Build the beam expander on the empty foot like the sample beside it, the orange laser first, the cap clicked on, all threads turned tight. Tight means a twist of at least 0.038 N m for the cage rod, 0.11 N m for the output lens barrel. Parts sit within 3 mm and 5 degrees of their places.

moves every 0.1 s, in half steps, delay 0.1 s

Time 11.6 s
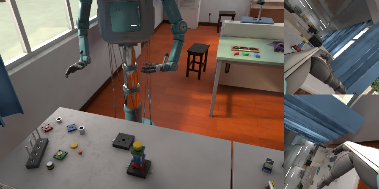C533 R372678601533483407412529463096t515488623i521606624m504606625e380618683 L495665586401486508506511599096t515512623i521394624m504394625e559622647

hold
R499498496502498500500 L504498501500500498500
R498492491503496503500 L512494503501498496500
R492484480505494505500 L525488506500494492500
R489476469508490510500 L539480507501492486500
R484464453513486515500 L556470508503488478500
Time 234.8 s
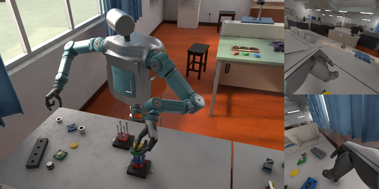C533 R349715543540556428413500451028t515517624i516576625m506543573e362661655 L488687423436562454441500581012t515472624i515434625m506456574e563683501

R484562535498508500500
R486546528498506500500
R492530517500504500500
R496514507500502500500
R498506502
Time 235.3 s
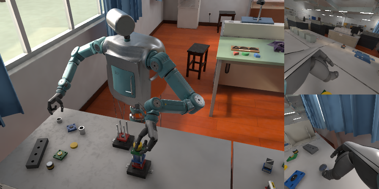C533 R346728550537555425410500455033t515514624i516580625m506543574e369671658 L488687423436562454441500581012t515472624i515434625m506456574e563683501

R500502502
hold
hold
hold
R502504492
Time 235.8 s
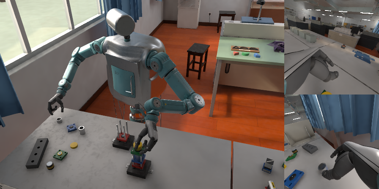C533 R346728550537555425410500456033t515514624i516580625m506543574e369671658 L488687423436562454441500581012t515472624i515434625m506456574e563683501

R505510485
R510518475
R513522470
R510520472
R509516477
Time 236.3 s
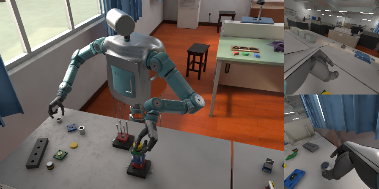C533 R348733544537555425410500456033t515514624i516580625m506543574e369676653 L488687423436562454441500581012t515472624i515434625m506456574e563683501

R508514483
R507514485
R507512487
R505510489
R502506492
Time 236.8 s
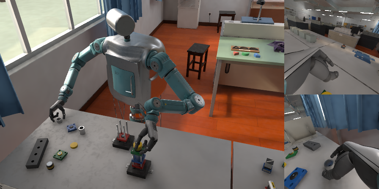C533 R350736540537555425410500456033t515514624i516580625m506543574e370679651 L488687423436562454441500581012t515472624i515434625m506456574e563683501

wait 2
Rt500503500i500498500
Rt500506500i500495500
hold
Rt500505500i500496500
Rt500504500i500496500
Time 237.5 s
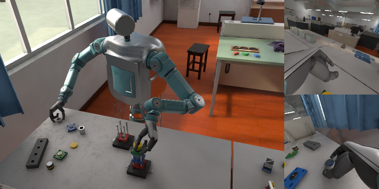C533 R350736540537555425410500456025t515519624i516575625m506543574e370680650 L488687423436562454441500581012t515472624i515434625m506456574e563683501

Ri500496500
Rt500503500
Rt500504500i500496500
hold
Rt500504500i500497500
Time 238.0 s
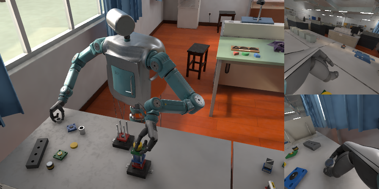C533 R350736540537555425410500456019t515523624i516571625m506543574e370680650 L488687423436562454441500581012t515472624i515434625m506456574e563683501

Rt500501500i500497500
Rt500504499i500496499m500500499
Rt500510498i501491498m500500497
Rt500513497i501488497
R500498500t501513497m500500497
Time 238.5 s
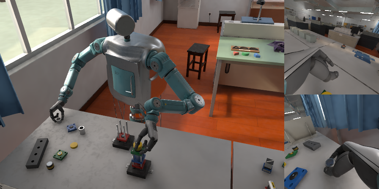C533 R350736540537555425410500456015t515526624i516568625m506543572e370680650 L488687423436562454441500581012t515472624i515434625m506456574e563683501

R500490500t501513497i501487497m500500497
R500478500t501513497m500500497
R500466502t501514497i502487497m500500497
R502458500i502487497m500500497
R500462500m500500497
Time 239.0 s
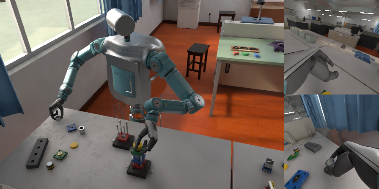C533 R350730540537555425410500456015t515526624i516568625m507543568e367675651 L488687423436562454441500581012t515472624i515434625m506456574e563683501

R500472500500500498500i502486496m500500497
R500484500
Rm500501498
hold
hold
Rm500501498
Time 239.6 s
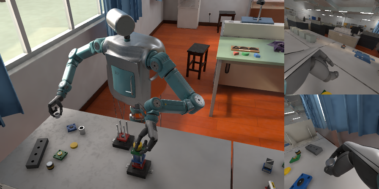C533 R350726540537555425410501456015t515526624i516568625m507545563e365671652 L488687423436562454441500581012t515472624i515434625m506456574e563683501

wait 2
R505494497
R512488494500498500500
R523476489500496500500
R535464483500494500500
R546452477500490500500
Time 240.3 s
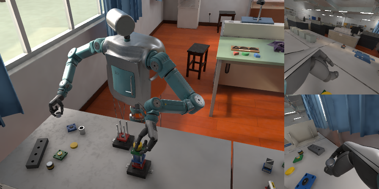C533 R355721538539555426411501454015t515526624i516568625m507545562e363669651 L488687423436562454441500581012t515472624i515434625m506456574e563683501

R558442472500488500500
R569436468500486500500t502515496
R578436464500484500500
R580440463500484500500e483490467
R583444459500484500500e482498459
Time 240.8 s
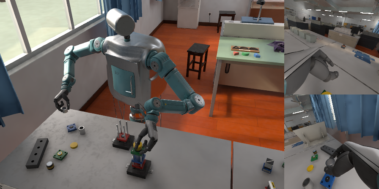C533 R373705529548555432418500443015t515526624i516568625m507545562e359663646 L488687423437562454441500581012t515472624i515434625m506456574e563683501

R587450458498482500500e486510452
R590456456498482500500t502513497i501488497e490520444
R592464455500482500500t501512497i501489498e492524435
R594470455500482500500e496528425
R594478453500482500500t498491503i498509503m500498512e502532418
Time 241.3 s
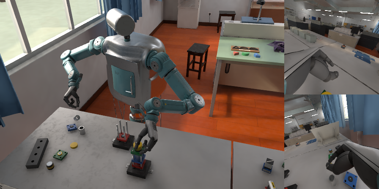C533 R398694518558555440428500431000t517541621i517554622m507545562e356668630 L488687423437562454441500581012t515472624i515434625m506456574e563683501

R583484459500484500500t498494503i498505503e505528423
R548492476500490500500t499496503i499504503
Rt499502501
Rt500504500i501496500
Rt500504500i501495500
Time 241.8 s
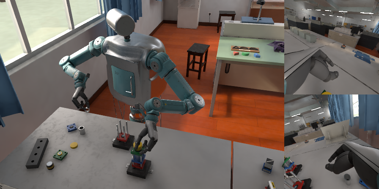C533 R409692513562555445434500425000t515536624i516559626m507543574e357672620 L488687423436562454441500581012t515472624i515434625m506456574e563683501

Rt500504500i500495500
R500500500i500495500
Rt499503501i500495500
Rt500503500
Rt500505498i501494498
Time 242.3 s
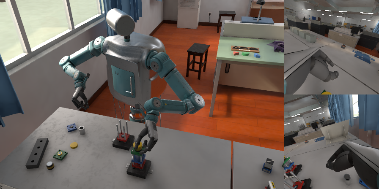C533 R409692513562555445434500425000t515540625i516553626m507543574e357672620 L488687423436562454441500581012t515472624i515434625m506456574e563683501

Rt501512496i502487496m500500497
Rt501510496i502489496
Rt501504499i501495499m500500497
Rm500500497
Ri501496499m500500497
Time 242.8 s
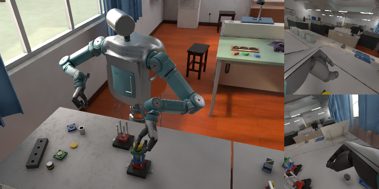C533 R409692513562555445434500425000t515541624i517552626m507543571e357672620 L488687423436562454441500581012t515472624i515434625m506456574e563683501

Rt500503499
Rm500501498
Rm500501499
Rt500504498
Ri500497499
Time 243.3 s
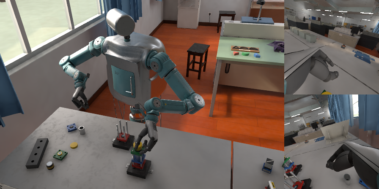C533 R409692513562555445434500425000t515540624i517551626m507544568e357672620 L488687423436562454441500581012t515472624i515434625m506456574e563683501

hold
Rt500504499
Rt500504499
Ri501498499
hold
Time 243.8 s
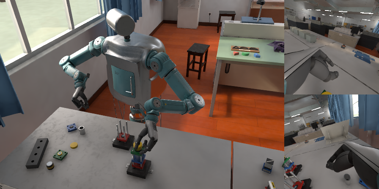C533 R409692513562555445434500425000t515539624i517550625m507544568e357672620 L488687423436562454441500581012t515472624i515434625m506456574e563683501

Rt500504498
Rt500503499i500501500m500500502
Rm500500503
Rt500505499i500501500
Rt500504499
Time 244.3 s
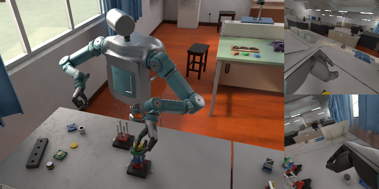C533 R409692513562555445434500425000t515538624i518549625m507544570e357672620 L488687423436562454441500581012t515472624i515434625m506456574e563683501

hold
Ri500502500
Rm500500501
hold
hold
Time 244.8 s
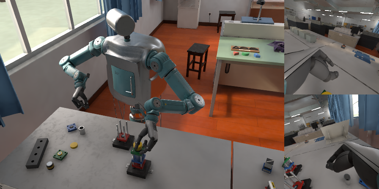C533 R409692513562555445434500425000t515538624i518550625m507544571e357672620 L488687423436562454441500581012t515472624i515434625m506456574e563683501

hold
Rt500503498
hold
hold
Rt500505499i500501500m500500499
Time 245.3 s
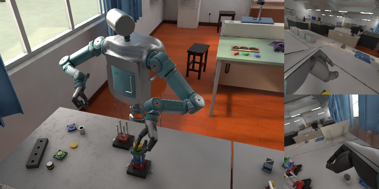C533 R409692513562555445434500425000t515538624i518550625m507544571e357672620 L488687423436562454441500581012t515472624i515434625m506456574e563683501

Rm500500498
hold
Rm500500498
Rt500503499
hold
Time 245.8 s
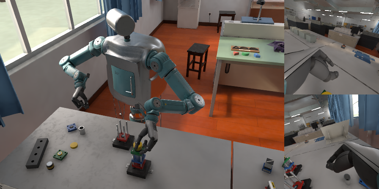C533 R409692513562555445434500425000t515539624i518550625m507544569e357672620 L488687423436562454441500581012t515472624i515434625m506456574e563683501

Ri500502500m500500501
hold
Rt500504498
hold
Ri500501500
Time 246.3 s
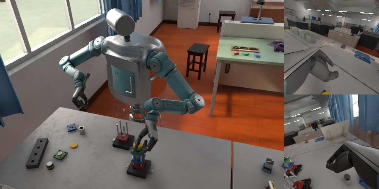C533 R409692513562555445434500425000t514538624i518550625m507544570e357672620 L488687423436562454441500581012t515472624i515434625m506456574e563683501

Rm500500499
hold
hold
Rm500500499
hold
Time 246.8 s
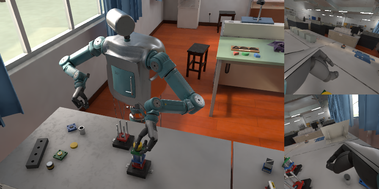C533 R409692513562555445434500425000t514538623i518549625m507544569e357672620 L488687423436562454441500581012t515472624i515434625m506456574e563683501

hold
hold
Ri500502500
Ri500502500
Ri500502500
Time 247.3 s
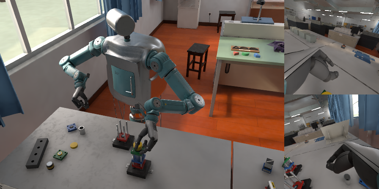C533 R409692513562555445434500425000t514538623i518549625m507544568e357672620 L488687423436562454441500581012t515472624i515434625m506456574e563683501

Rt500503499i500502500
Ri500502500
Ri500502500
Ri500502500
Ri500502500
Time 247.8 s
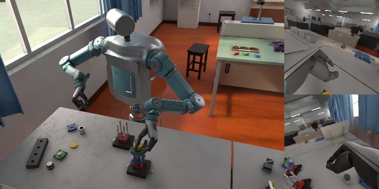C533 R409692513562555445434500425000t514538623i518549625m507544568e357672620 L488687423436562454441500581012t515472624i515434625m506456574e563683501

Ri500502500
Ri500502500
Ri500502500
Ri500502500
Ri500502500
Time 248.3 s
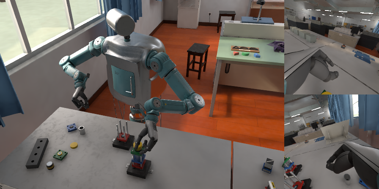C533 R409692513562555445434500425000t514538623i518549625m507544568e357672620 L488687423436562454441500581012t515472624i515434625m506456574e563683501

Ri500502500
Ri500502500
Ri500502500
Ri500502500
Ri500502500
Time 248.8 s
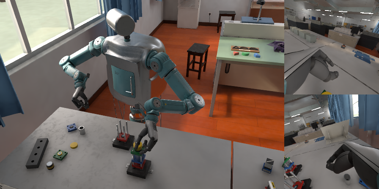C533 R409692513562555445434500425000t514538623i518549625m507544568e357672620 L488687423436562454441500581012t515472624i515434625m506456574e563683501

Ri500502500
Ri500502500
Ri500502500
Ri500502500
Ri500502500
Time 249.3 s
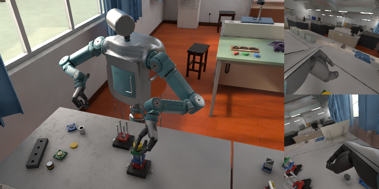C533 R409692513562555445434500425000t514538623i518549625m507544568e357672620 L488687423436562454441500581012t515472624i515434625m506456574e563683501

Ri500502500
Ri500502500
Ri500502500
Ri500502500
Ri500502500
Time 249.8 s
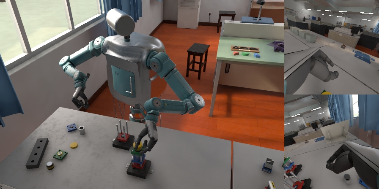C533 R409692513562555445434500425000t514538623i519549625m507544568e357672620 L488687423436562454441500581012t515472624i515434625m506456574e563683501

Ri500502500
Ri500502500
Ri500502500 B500500502
Ri500502500 B500500506
Ri500502500 B500500511
Ri500502500 B500500515
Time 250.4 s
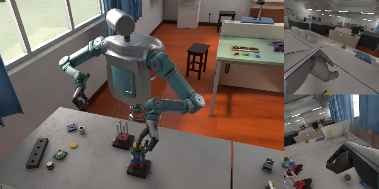C533 R410692512563555446435500424000t514538623i519549625m507544568e356672618 L491687423437562452440500580012t515472624i515434625m506456574e564683503

Ri500502500 B500500520
Ri500502500 B500500524
Ri500502500 B500500529
Ri500502500 B500500533
Ri500502500 B500500537
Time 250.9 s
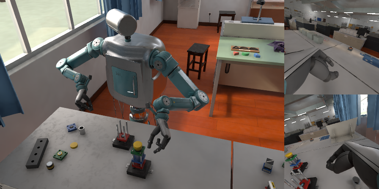C533 R419692505568555452443500418000t514538623i519549625m507544568e355672605 L508687425442562447432500573012t515472624i515434625m506456574e573683511

B500500540
B500500544
B500500548
B500500552
B500500556
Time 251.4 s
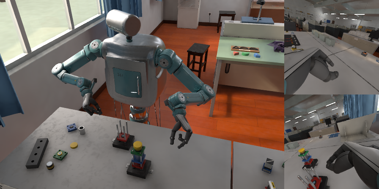C533 R435692496576555465458500409000t514538623i519549625m507544568e354672583 L537687432452562437420500561012t515472624i515434625m506456574e586683528

B500500559
B500500562
B500500565
B500500568
B500500571
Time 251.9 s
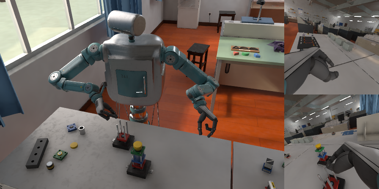C533 R460692487582555484481500402000t514538623i519549625m507544568e361672553 L574687450469562428408500540012t515472624i515434625m506456574e598683555

B500500574
B500500576
Rt500504499 B500500578
B500500579
B500500581
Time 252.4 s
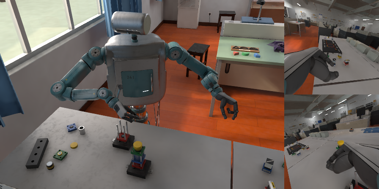C533 R491692485583555508510500400000t514538624i519549625m507544568e377672520 L611687483491562422401500512012t515472624i515434625m506456574e604683590

B500500583
B500500584
B500500585
B500500586
B500500586
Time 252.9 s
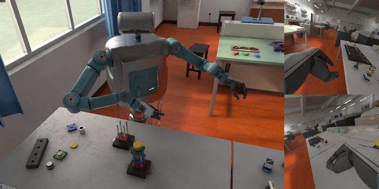C533 R525692494576555534541500409000t514538624i519549625m507544568e406672491 L639687529516562423402500480012t515472624i515434625m506456574e599683629

B500500587
B500500587
Ri500502500 B500500587
Rt500503499i500502500 B500500586
Ri500502500 B500500585
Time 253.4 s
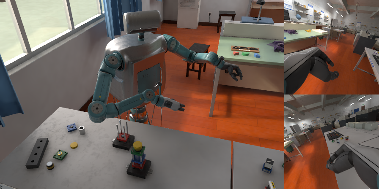C533 R555692514561555557568500427000t514538624i519549625m507544568e443672472 L651687584540562432414500449012t515472624i515434625m506456574e580683666

Ri500502500 B500500585
B500500584
B500500583
B500500581
B500500579
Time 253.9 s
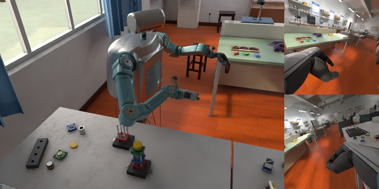C533 R574692538542555572586500449000t514538624i519549625m507544568e476672466 L647687633558562447432500427012t515472624i515434625m506456574e559683688

B500500577
B500500575
B500500573
B500500570
B500500567
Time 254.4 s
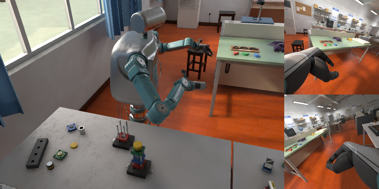C533 R587692569518555582598500479000t514538624i519549625m507544568e519672471 L626687682572562467458500409012t515472624i515434625m506456574e522683709

B500500565
B500500562
B500500558
B500500555
B500500551
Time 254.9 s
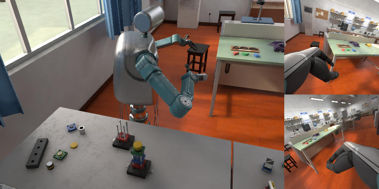C533 R589692594499555583600500502000t514538624i519549625m507544568e546672483 L602687713577562484480500402012t515472624i515434625m506456574e494683715

B500500547
B500500544
B500500540
B500500536
B500500532
